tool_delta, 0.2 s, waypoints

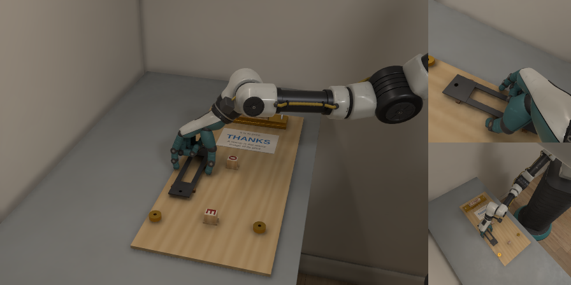R -43 630 898, -8 95 -30, -97 0 26, 41, tips 15 8 124, 15 85 125, 6 43 74, -10 40 66, -21 39 60. Base. Camera 654, 1 53 85, 100 -1 0

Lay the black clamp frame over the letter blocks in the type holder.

R500500500500500500484t500511500i500488500m501500500r500500500l500500500 B500500500
